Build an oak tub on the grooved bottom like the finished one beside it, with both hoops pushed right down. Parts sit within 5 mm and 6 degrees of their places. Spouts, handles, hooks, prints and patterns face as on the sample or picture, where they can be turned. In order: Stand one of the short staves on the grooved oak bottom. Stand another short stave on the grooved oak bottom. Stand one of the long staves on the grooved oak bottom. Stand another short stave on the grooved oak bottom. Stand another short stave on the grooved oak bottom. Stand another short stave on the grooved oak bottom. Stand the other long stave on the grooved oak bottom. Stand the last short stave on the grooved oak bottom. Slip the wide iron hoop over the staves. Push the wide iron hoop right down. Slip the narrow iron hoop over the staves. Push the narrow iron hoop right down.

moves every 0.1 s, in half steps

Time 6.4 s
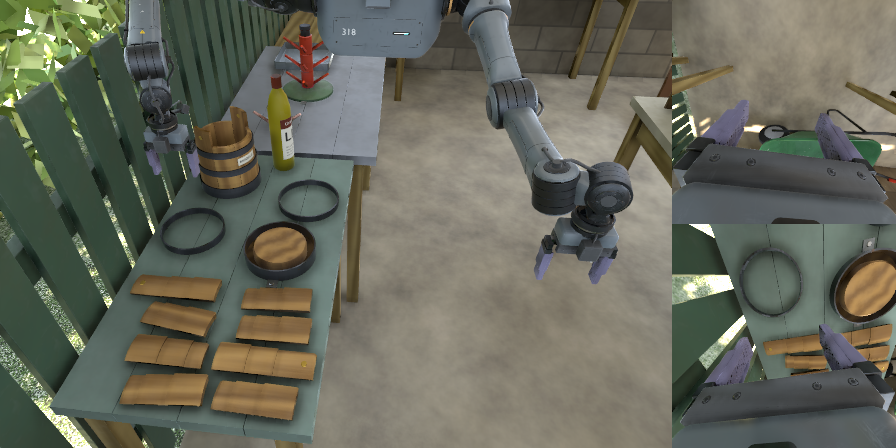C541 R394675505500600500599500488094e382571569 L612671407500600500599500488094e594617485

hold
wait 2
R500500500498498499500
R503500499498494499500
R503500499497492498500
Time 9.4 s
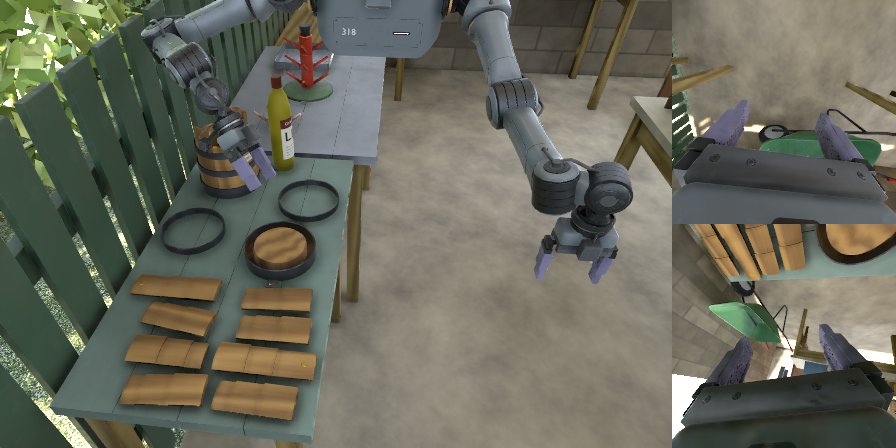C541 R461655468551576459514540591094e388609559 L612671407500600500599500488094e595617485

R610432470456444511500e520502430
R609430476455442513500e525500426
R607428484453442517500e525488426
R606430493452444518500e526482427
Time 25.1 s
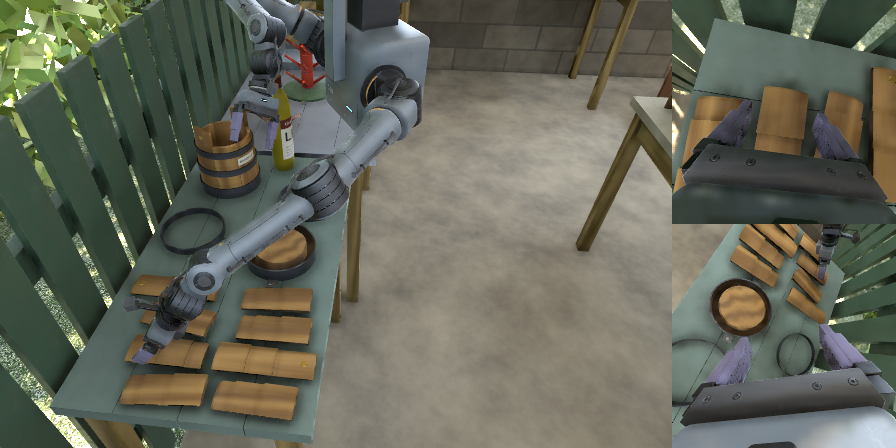C541 R443663519481578440424450459094e417586620 L387729411439579507512500599086e491643443

L499524502
L499530502
L500532500
L500524500
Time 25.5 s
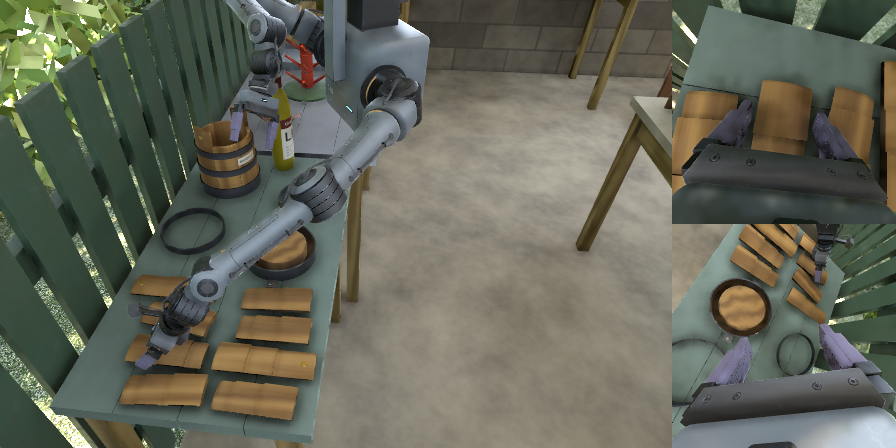C541 R443663519481578440424450459094e417586620 L387736411439579507511500599086e489648445

L500514500
L498506499
hold
hold
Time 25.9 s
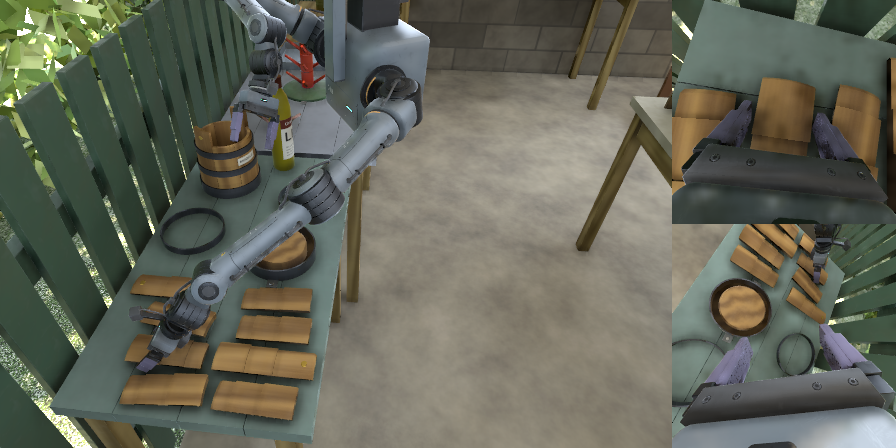C541 R443663519481578440424450459094e417586620 L387738411438579507512500599086e488649446

hold
R500500500500500500460 L501500498500500500479
R500500500500500500460
R500500500500500500460
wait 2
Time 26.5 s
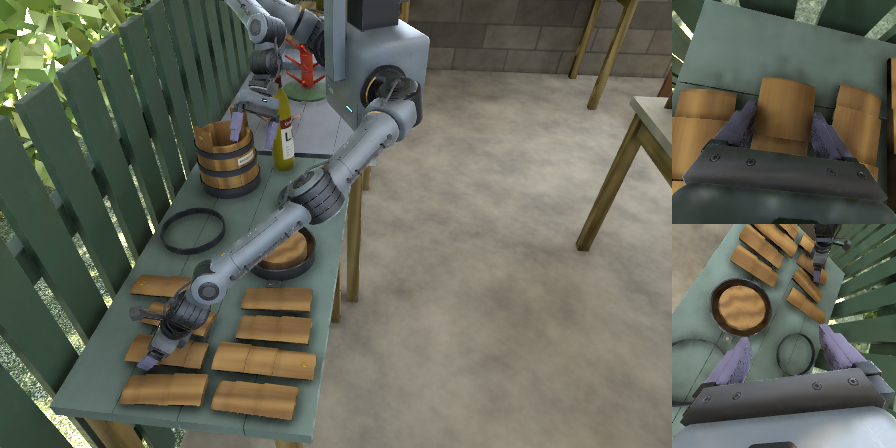C541 R443663519481578440424450459087e417586620 L387738411438579507512500599074e488649446

R500500500500500500460
R500500500500500500460
R500500500500500500472
hold
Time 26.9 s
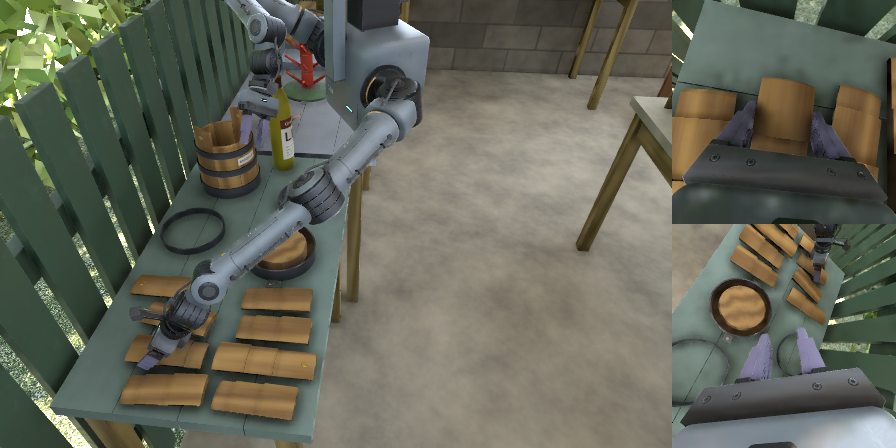C541 R443663519481578440424450459030e417586620 L387738411438579507512500599073e489649446

hold
L500492500
L500480500
L500462500501498498500
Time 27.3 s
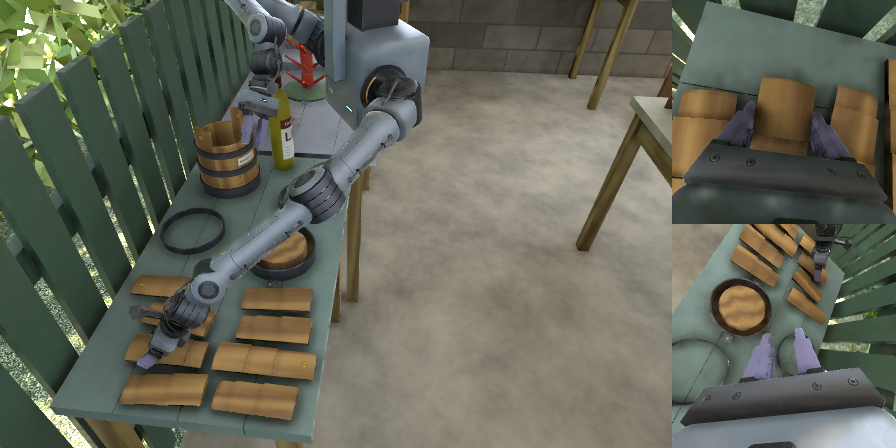C541 R443663519481578440424450459030e417586620 L387736411439579507511500599073e489648445

R500500500501498503500 L499446502504496498500
R499502497500494507500 L503442506510490494500
R499504495500492512500 L509448517517484491500
R500508493503490515500 L517454531519480488500
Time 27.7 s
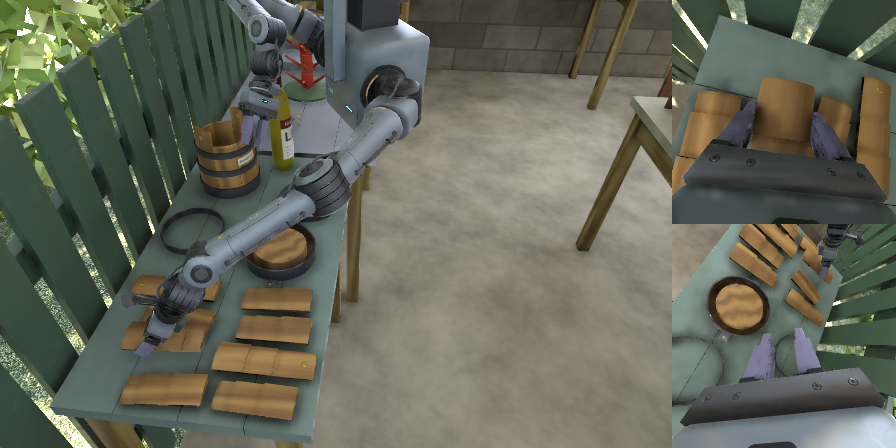C541 R443663519479577439428446456030e418586618 L388724413441580508503493600073e493639441

R501512487503490518500 L524456546521476487500
R501516482502488520500 L531460558522474485500
R500520479502488520500 L539464569522474485500
R500526477503488518500 L542470583521474484500
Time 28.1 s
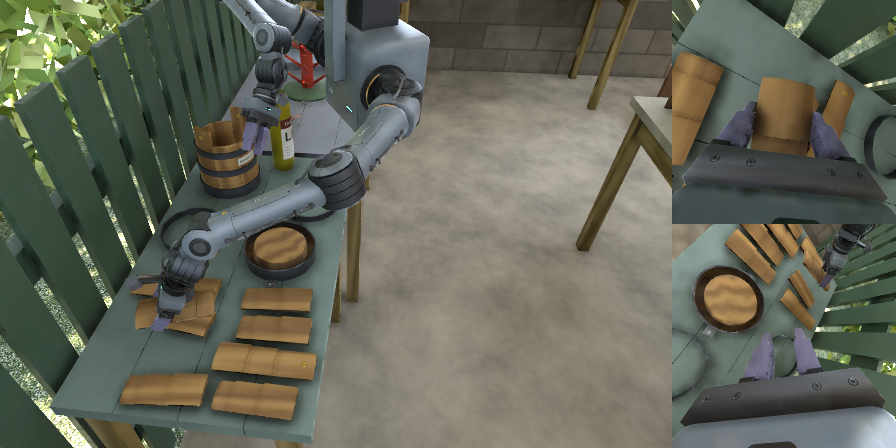C541 R443667515474575439441438449030e419585611 L395715425448585510483478596073e501632436

R502530473503488518500 L545474589522474483500
R503530471503490518500 L548478593521474484500
R501530470503490518500e505504468 L549482594519472483500e524484491
R502532473503488518500e518508450 L549486594519472483500e515484495
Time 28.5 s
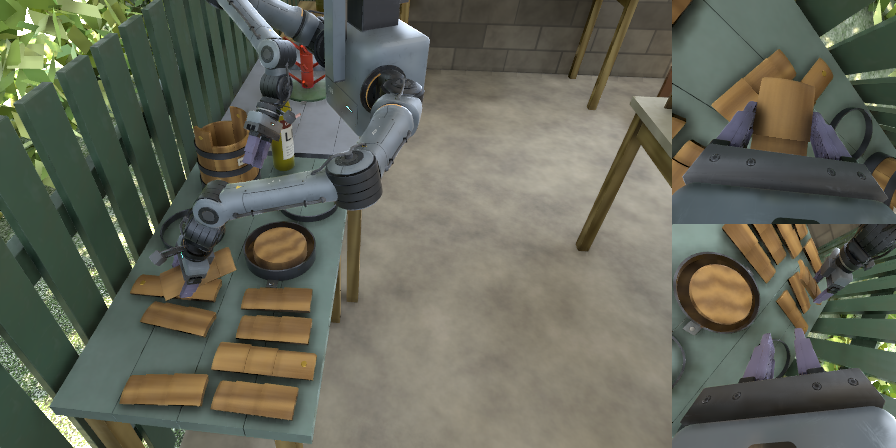C541 R443673509469572438455432443030e421587600 L406710445456589513460467586073e508628433

R500532472505490519500e515508446 L547490594517472482500
R501530470505490519500 L545492589517472482500
R502530473505490519500 L544496584517472482500
R499526478505490519500 L539496576517470482500
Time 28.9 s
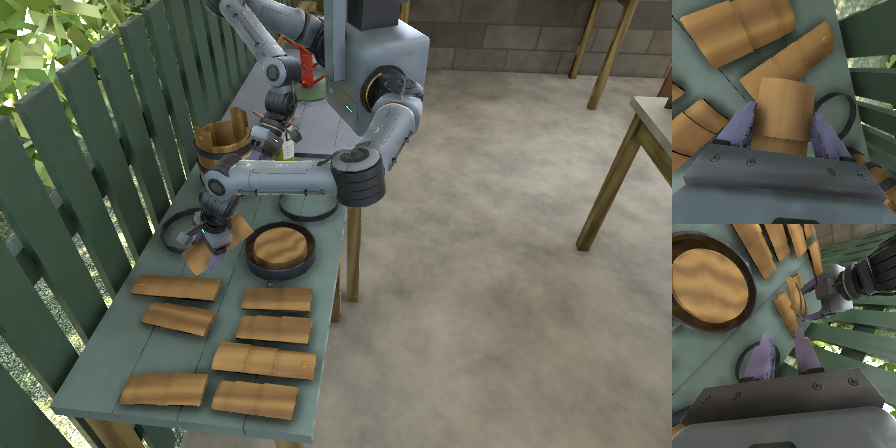C541 R443680503463570439470429437030e425589589 L416708465464592516438464570073e509627432

R498522480505490519500 L534498564515470483500
R498518483505490519500 L526498550513472482500
R498514487504490516500 L518500533512474484500
R497508494505492512500 L509500519510480487500
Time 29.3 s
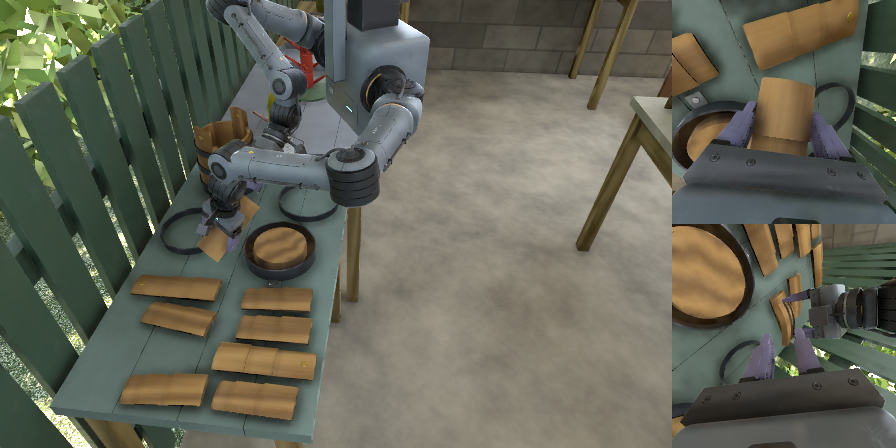C541 R443684499459567438485428432030e429591581 L422708476472594518420467551073e507628433

R498502496502496508500 L506502510507488492500
R499500497501498505500 L502500504503494495500
hold
L498498499500498500500
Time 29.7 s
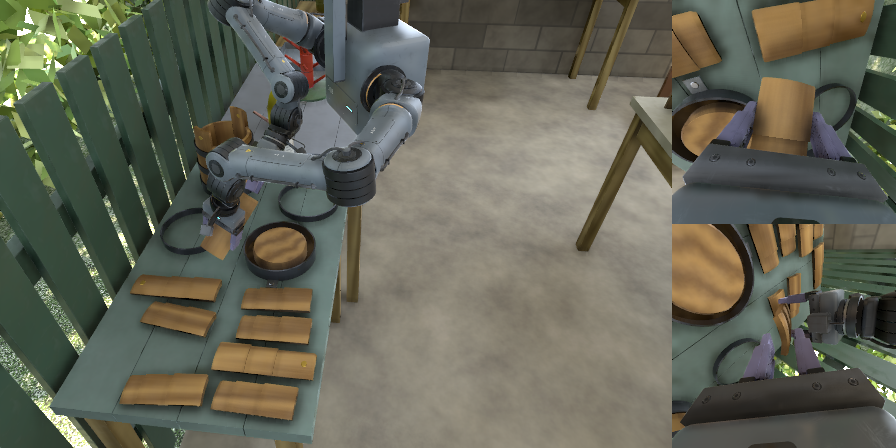C541 R443685498457566438490429431030e430591580 L423708478476595519416469545073e505628434

hold
hold
R494506494
R488514488
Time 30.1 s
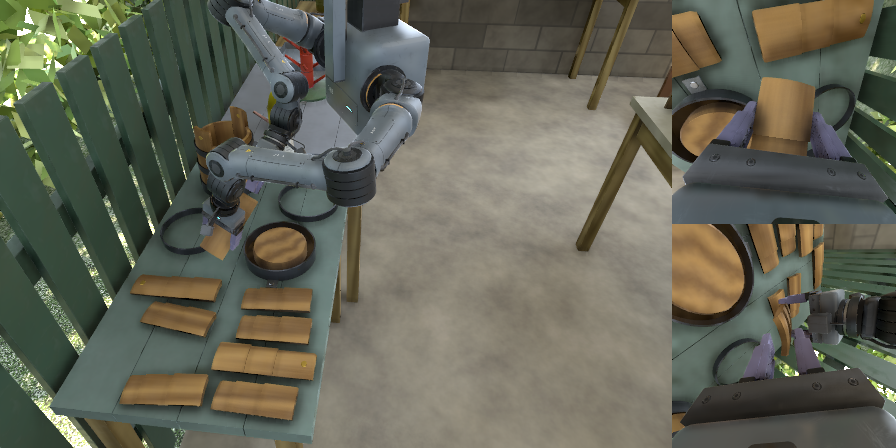C541 R442685498457566438490429431030e430591580 L423708478475595519416469544073e505628434

R482522480
R477526475498498499470
R482520480
R489510491500500500500
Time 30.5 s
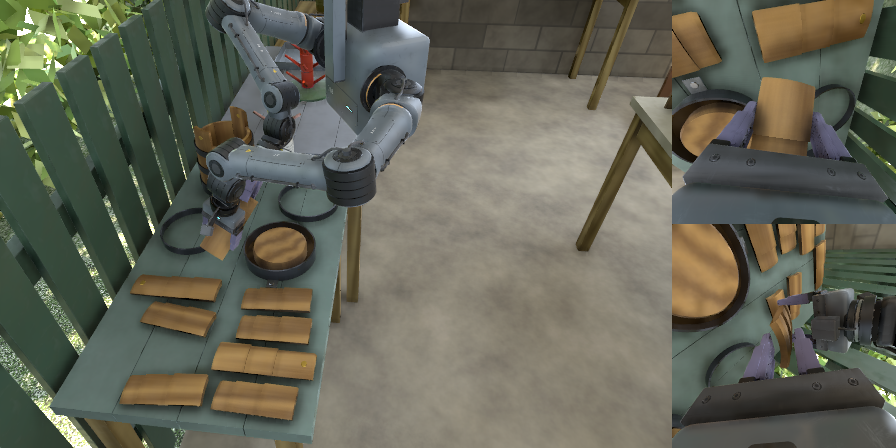C541 R438690493458566438490428431026e428595579 L423708478475595519416469544073e505628434

R498504496
hold
hold
L500500500500500500513
hold
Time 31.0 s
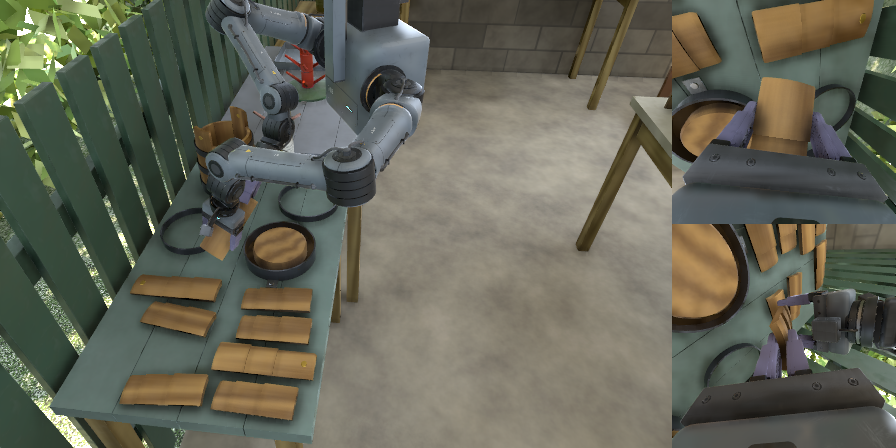C541 R438691493458566438490428431014e428596579 L422708477475595519416469545073e505628434

hold
hold
hold
hold
R500500500 L499498497
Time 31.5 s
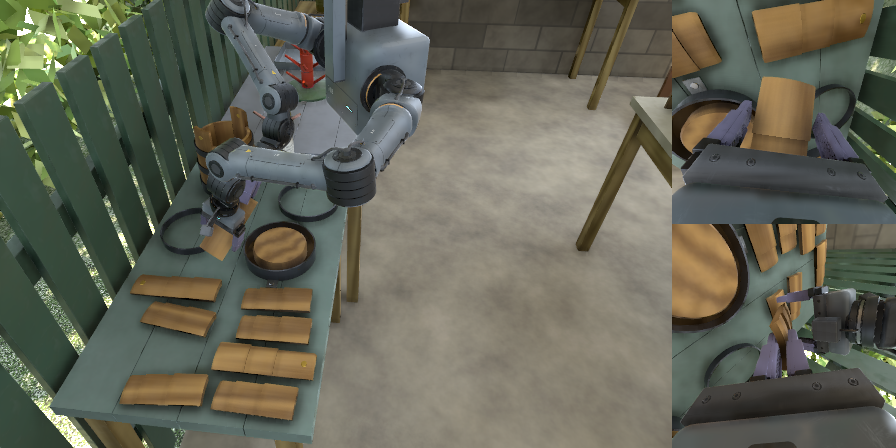C541 R438691493458566438490429431014e428596579 L423708477475595519416469545086e505628434

L497488489
L496478479
R500498500499502497500 L497468470500496500500
R500496500500504493500 L497466466501492498500
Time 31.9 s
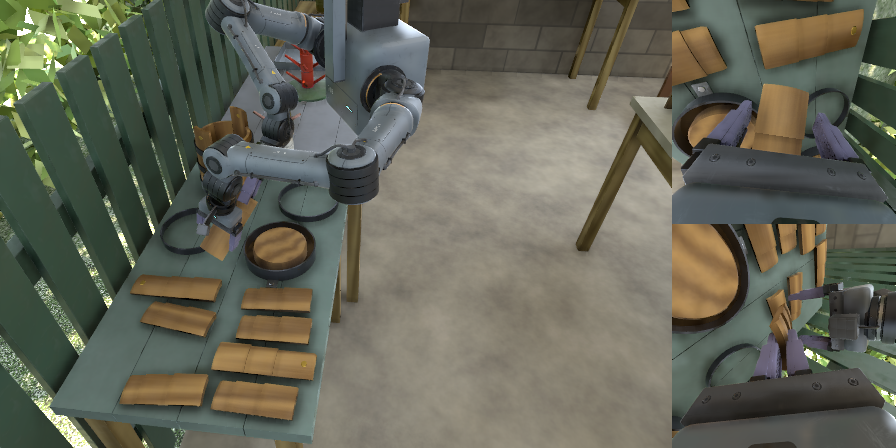C541 R438691493458567438488429431014e427596579 L422703472475595519415469543086e507626433

R499492502501508487500 L495478474503484495500
R501488503499514481500 L495496485506476494500
R500486504500518477500 L495504488506470494500e496496502
R500484504501520475500 L494508483505466491500
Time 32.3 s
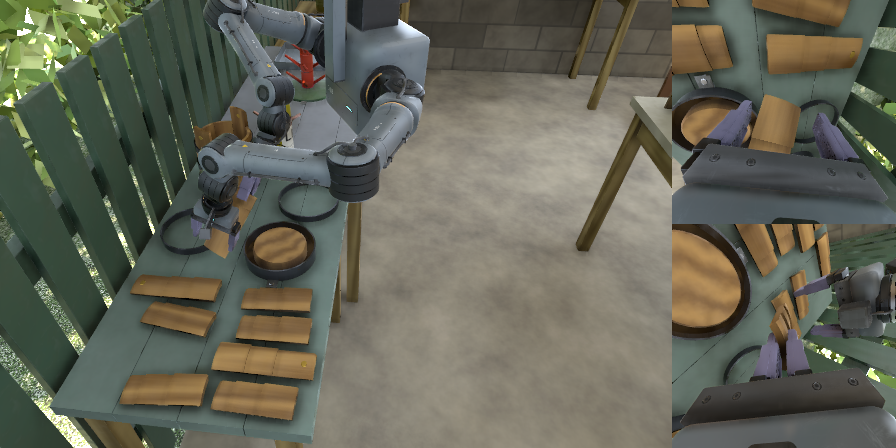C541 R438688494463573443469432433014e425596582 L421702468476595518407472524086e507625433

R497484505501520475500 L490510478505464491500
R497484505500522477500 L487514474505464491500
R498488508501522478500 L488518470505464491500
R496488507502522476500 L487522467504464493500
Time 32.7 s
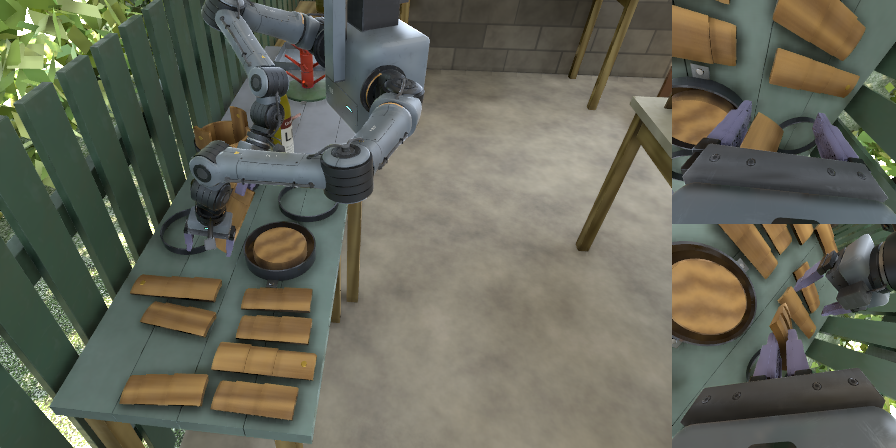C541 R437685495468580450447441440014e423596585 L418705462478596515402478496086e504626434

R494488506502522476500 L485524466504464493500
R496490507504524477500 L483524465506464494500
R496490507503524479500 L483526462506464494500
R496492507503524479500 L482526459504464493500
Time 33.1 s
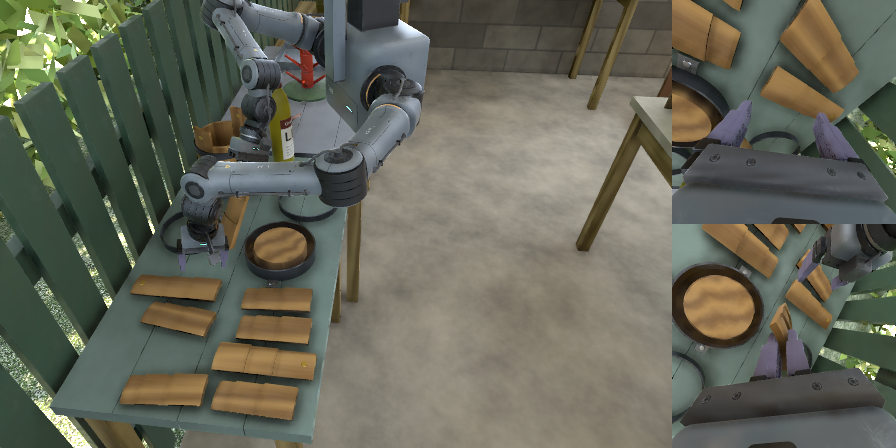C541 R436683497474587457427454450014e421597587 L414711454479597513406484469086e501630436

R494492506505524480500 L483528462504464493500
R494494506505526480500 L483528462503464495500
R495498504505526480500 L483528462503464495500
R495500504507526481500 L483530462503462495500
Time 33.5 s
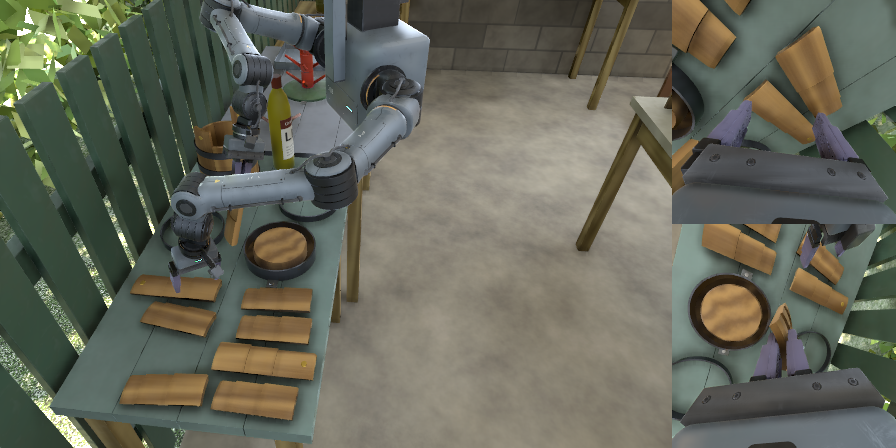C541 R435682498481592466412469464014e421599587 L410717446480597510418489443086e497633438

R495500504508526482500 L482530464505464496500
R496502502507526483500 L485528466505464496500
R496506500507526483500 L486528469503464495500
R496508500507526483500 L487528471503464495500
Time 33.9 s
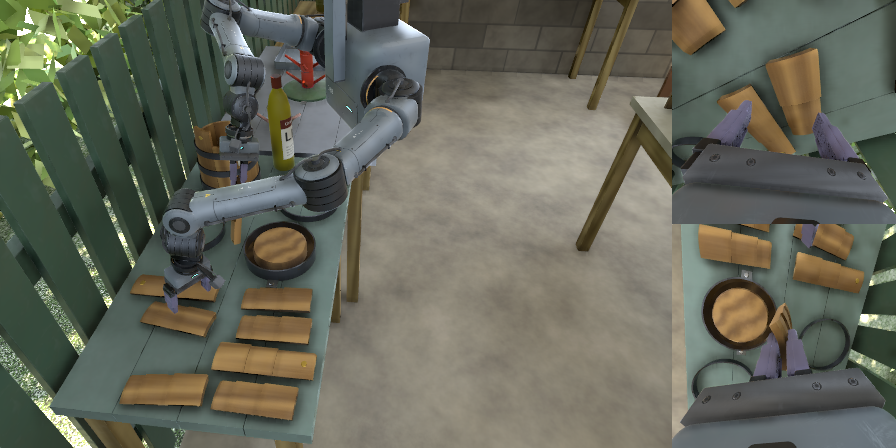C541 R434683498488596475403483482014e421601585 L407724438481598508437495422086e491637442

R497510498507528483500 L487526474503462495500
R498512496509528484500e510508478 L492524479503462495500
R499516495511526485500e517500475 L493520484502464497500
R499516495510526487500e519496476 L495518488502466497500
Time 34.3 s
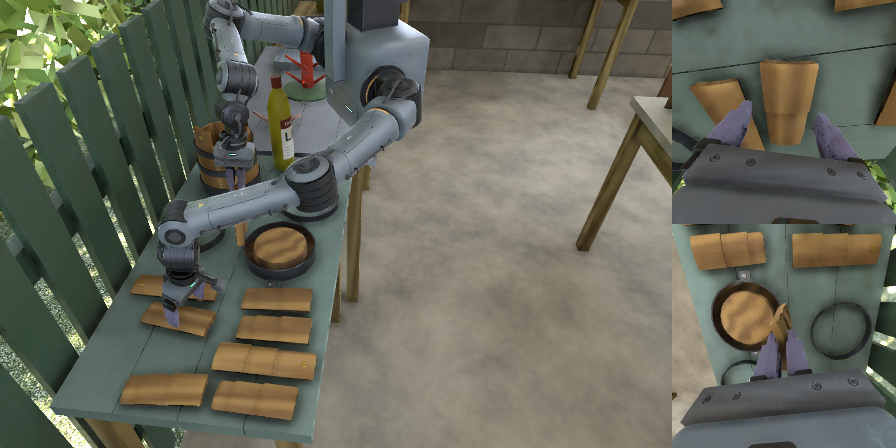C541 R433686497495599484400496502014e423603581 L405729434483598506461498408086e486641446

R500514493508522491500e515500479 L497514494504474498500
R499510495506514494500 L498510496501482498500
R499506497502508497500 L499504497500490500500
R500502500501504498500 L500502500500496500500
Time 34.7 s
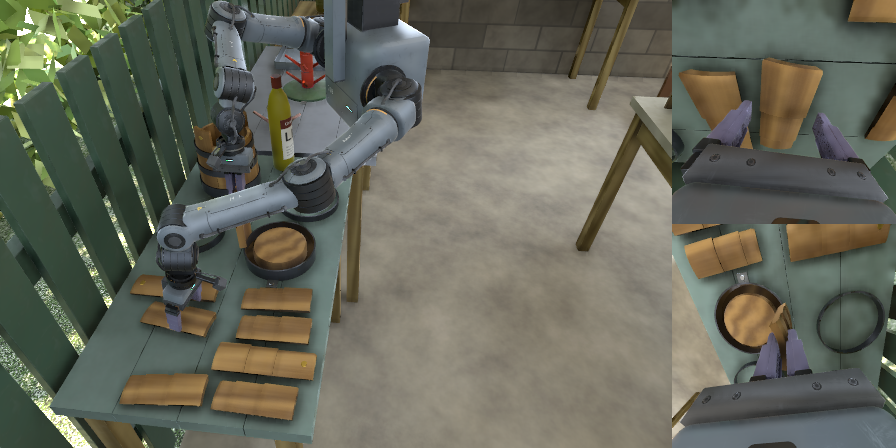C541 R433688497498599487401500512014e425604577 L405730433483598505473500404086e485643447

R500500500
hold
hold
R505502499 L500502500
R511504497 L500506500
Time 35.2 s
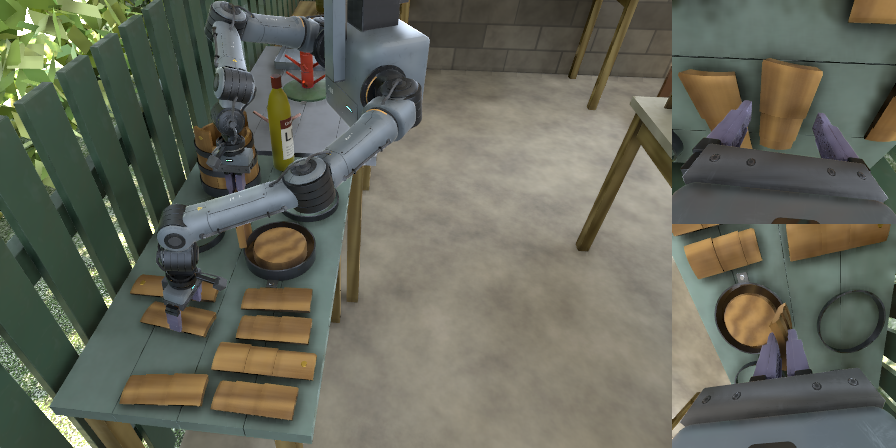C541 R434688496498599488401500512014e425604577 L405731433483599505473500404086e485643447

R515506497500498500500 L499514502
R517506498 L499522502
R512512500 L498528499
R504520500 L499530497
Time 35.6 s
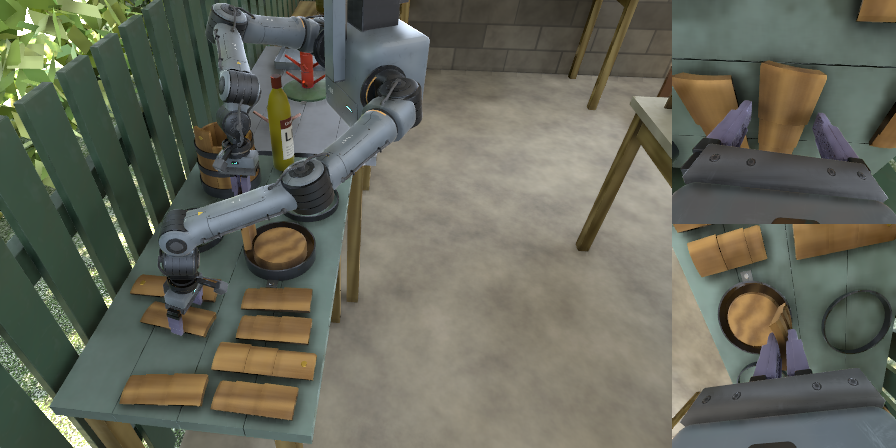C541 R437690496498599488401500511014e426605576 L405735433483599505473500404086e484645449

R500526500 L500524500
R500530500 L499514502
R500530500
R500524500 L501502498500498500500
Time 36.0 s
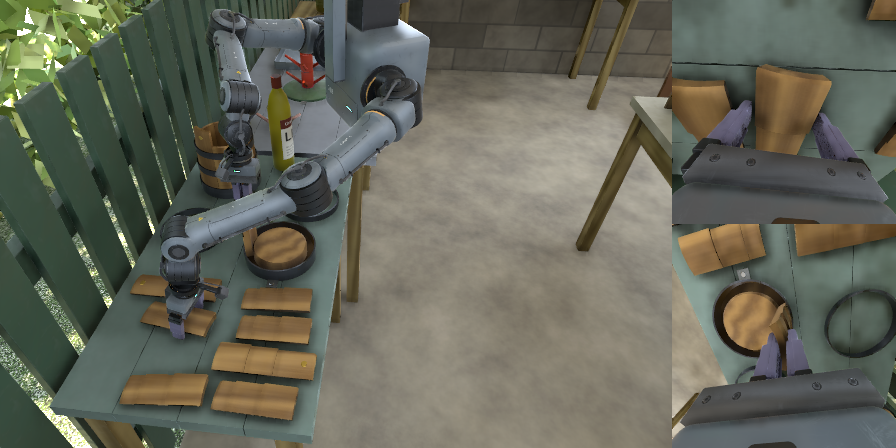C541 R437697496498599488401500511014e425609575 L405739433483599505473500404086e483647450

R500514500
R500506500
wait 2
R500502500500500500516 L500500500500500500479
hold
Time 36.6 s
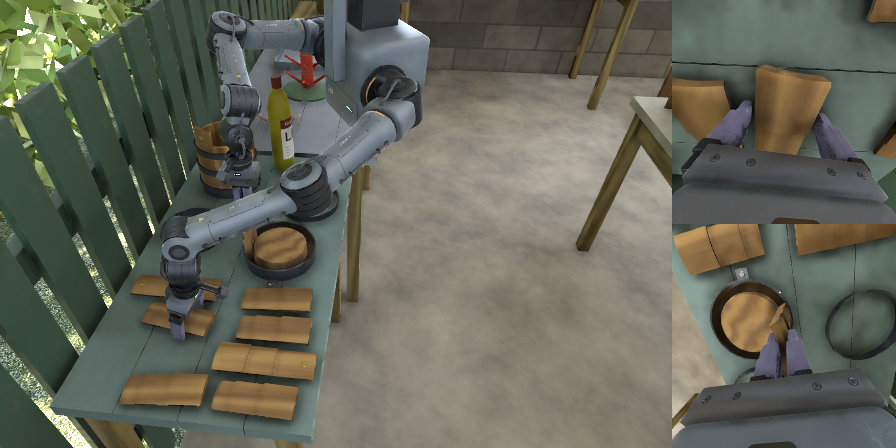C541 R437698496498599488401500511014e425610575 L405739433483599504474500403086e483647450

hold
hold
hold
hold
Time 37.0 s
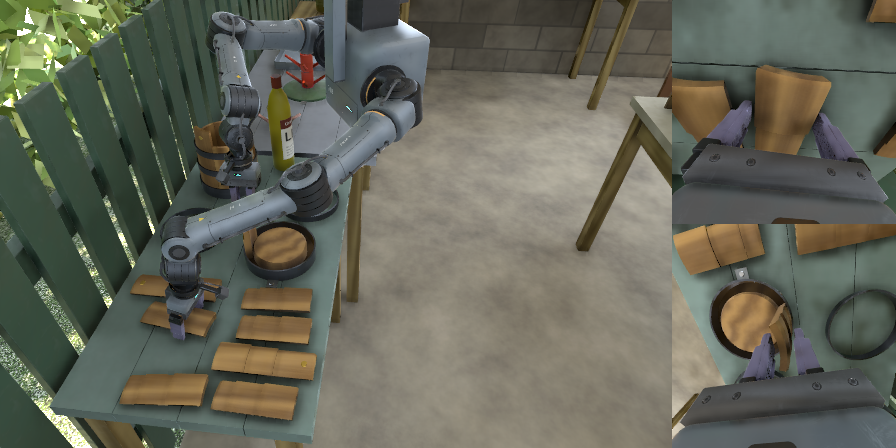C541 R437699496498599488401500511030e425610574 L405739433483599504474500403084e483647450

hold
hold
hold
hold
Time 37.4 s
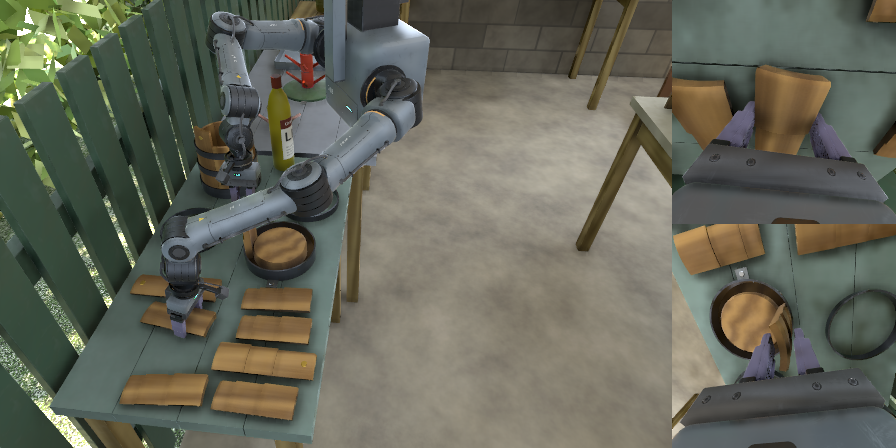C541 R437699496498599488401500511030e425610574 L405739433483599504474500403073e483647450

R500492500 L500492500
R500478500 L500480500
R500462500500498500500 L500464500502502501500e505476487
R500450500499494502500 L499450502504506500500e506470490
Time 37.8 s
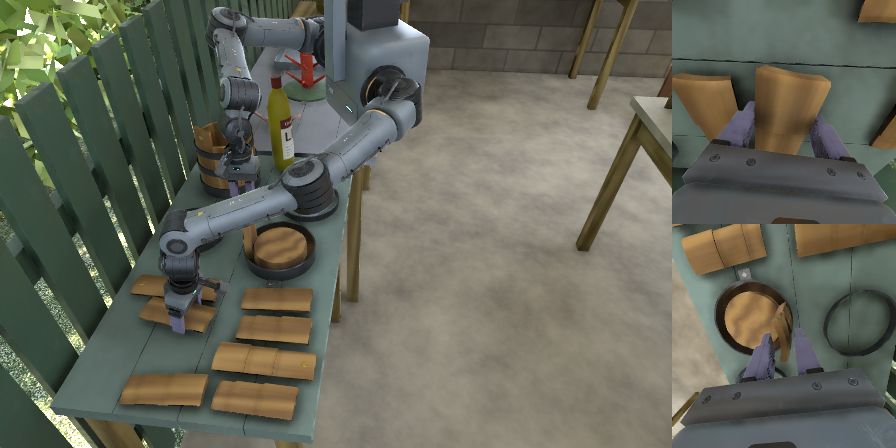C541 R437693496498599487400500510030e425607575 L405733433483598505473501404073e484644448

R500454500496486502500 L501452505507510500500e507472492
R503470502495478504500 L506460513512518503500
R506480506494472506500 L514466520517524503500
R509480508494466506500 L522462529519528504500
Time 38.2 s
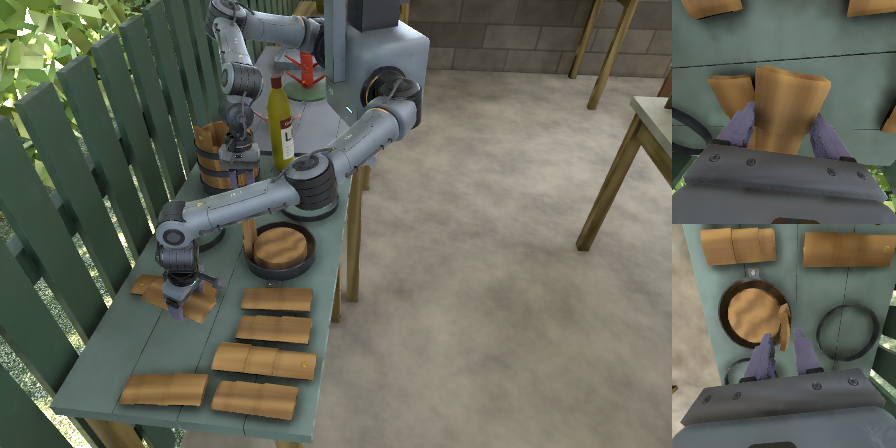C541 R438686497497599483400496492030e425602579 L407724437483597518459510409073e486639446

R510476511493464508500 L526456538520528505500
R515472514493464508500 L533454547522528506500e538480474
R518468517493464508500 L539454553521528508500e546478469
R518466520493464508500 L545452558520528509500e553478464
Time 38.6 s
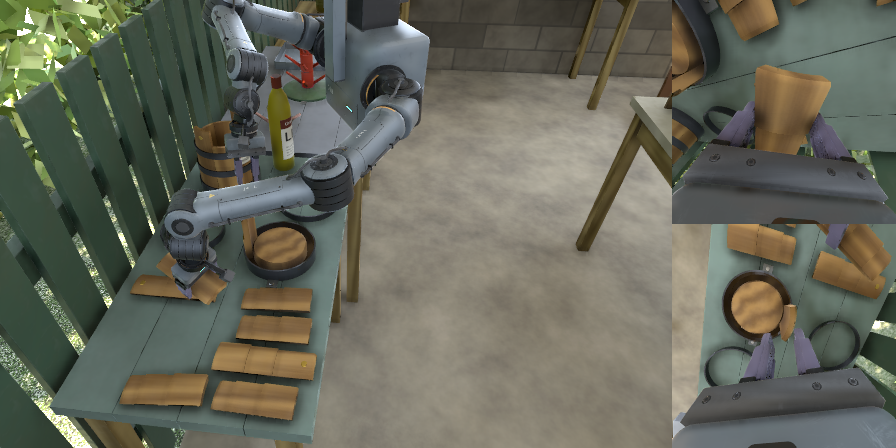C541 R441679500497597477407489465030e423596585 L415714447484592536439519423073e495635439

R521462524492466509500 L549450563522528510500e559474467
R523460525492466509500 L553450568523528511500e561480471
R523458525494466510500 L554448571522526513500
R524456526496464511500 L556448574522526513500
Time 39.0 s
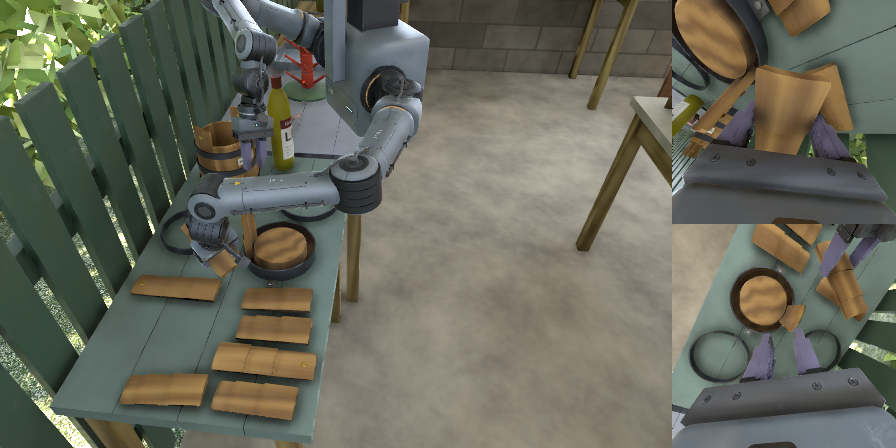C541 R446670506496596471421479443030e422590593 L426703462485583553423524441073e509631433

R526456527493464512500 L558448575522526513500
R526456527493466512500 L558448575521526515500
R524458526495468513500 L556450574523524516500
R524458526495466513500 L554452573522522518500
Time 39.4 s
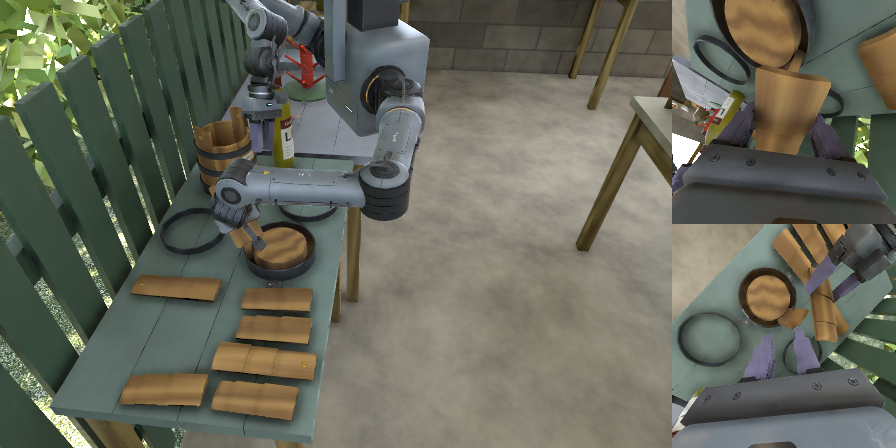C541 R452661512495593465441469425030e423583601 L439692479488572568411522460073e522632429

R523460525495466513500 L554456571522522518500
R521462524494466515500e511472537 L550458569524522519500
R520466521494466515500 L546460564525520521500
R521468519494468515500 L542462559525520521500
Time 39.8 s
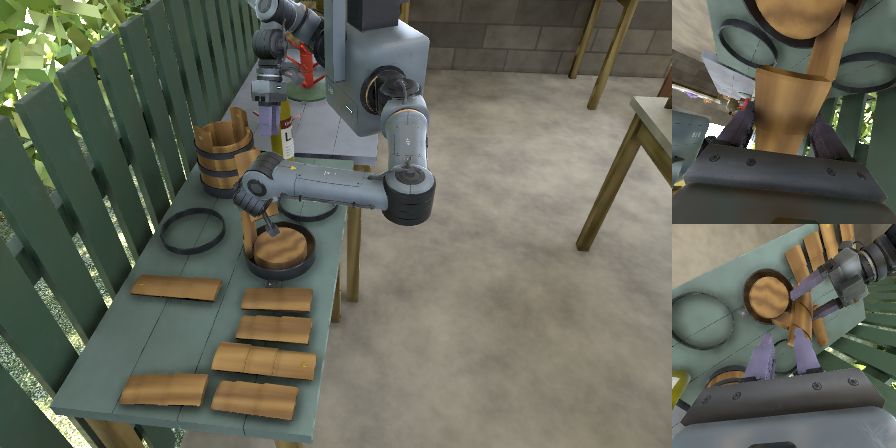C541 R457652517494591459466459415030e425578609 L450683493490558581403513478073e533634428

R518472517495468516500 L537468552523518520500
R513474514495468516500 L531474546522518522500
R510480511494468518500 L526478538522516522500
R507486509494470518500 L518484529522514522500
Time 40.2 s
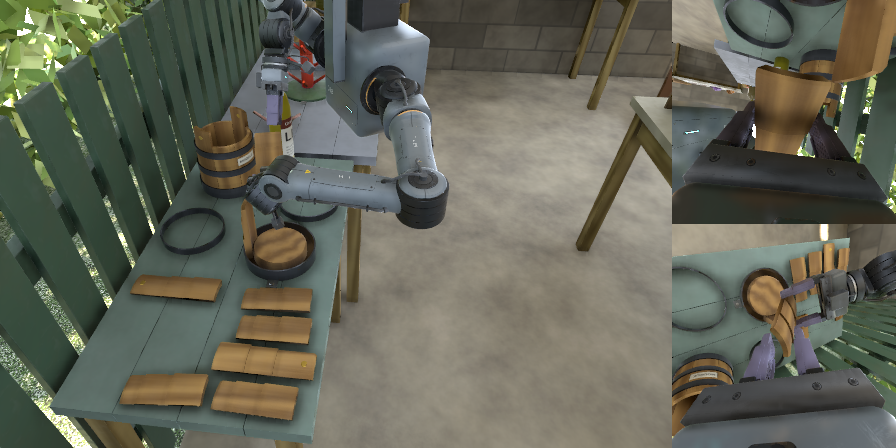C541 R460647520493588454494453412030e427574615 L457677503493542590400499493073e540636427

R505490503495476513500 L510490518519510518500
R502496501497482510500 L504494509514508513500
R500498500499490506500 L502498504507504509500
hold
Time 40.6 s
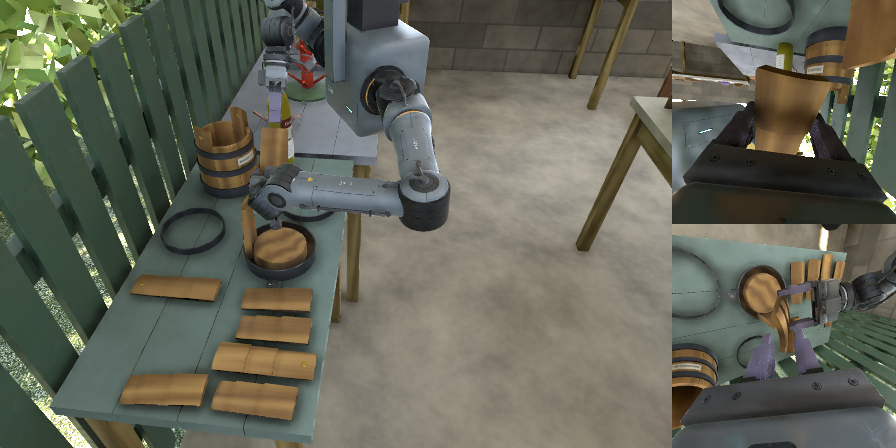C541 R460646520493587451507451413030e427574617 L458676505494533594400491497073e541638428

L500500500502500501500
hold
hold
R499510495
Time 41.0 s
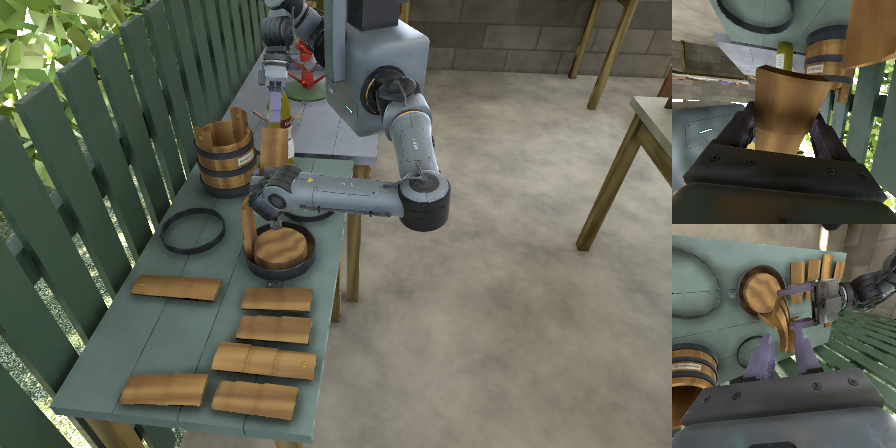C541 R460646520493587451507451413030e427574617 L458676505494533594401490497073e541638428

R499520490
R498532483
R498540480500498500470
R498532483
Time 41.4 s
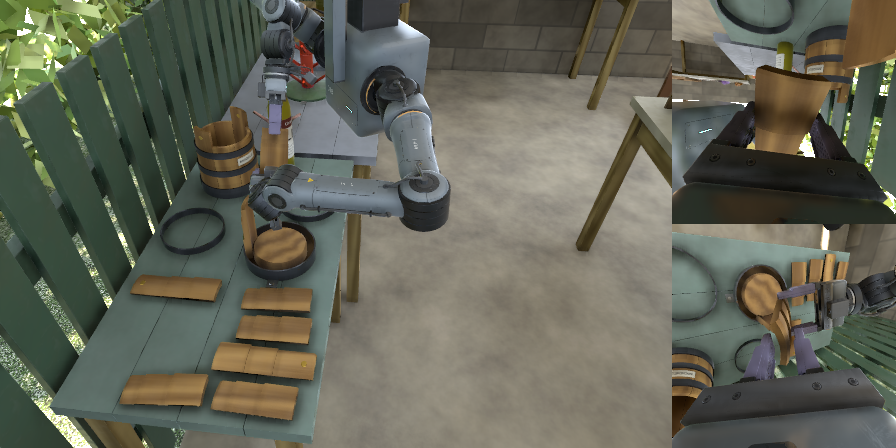C541 R460654516493587451507451413029e425577612 L458676505494533594401490497073e541638428

R499518490
R499508497
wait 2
L500498500500500500513
hold
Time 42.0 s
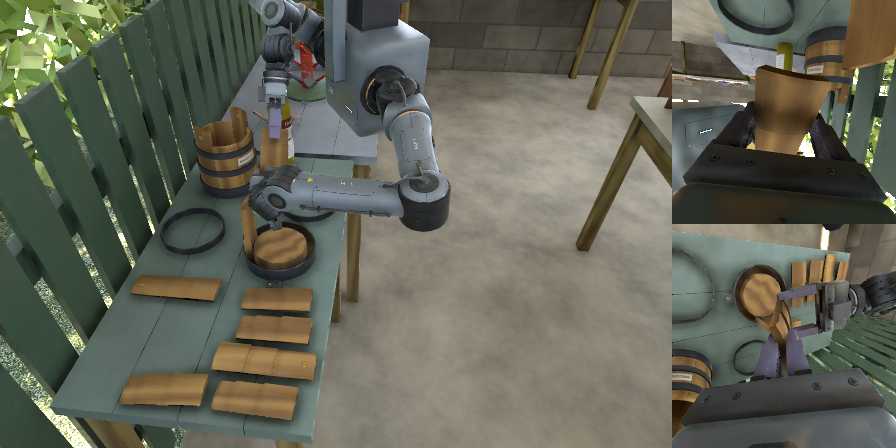C541 R460655515493587451508451413013e425578611 L458676505494533594400490497073e541638428

hold
hold
hold
hold
L501496494
